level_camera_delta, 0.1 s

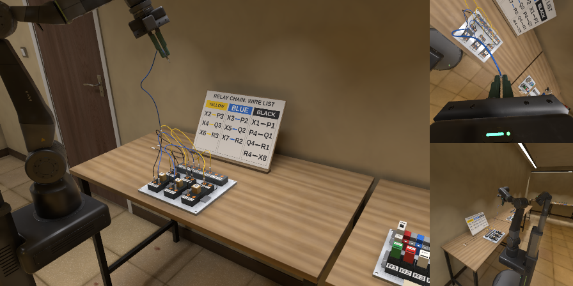R -162 135 1037, 37 93 7, 89 -38 26, 5. Base. Camera 677, -2 39 92, 100 5 0

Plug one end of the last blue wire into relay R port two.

R556500464510507496496
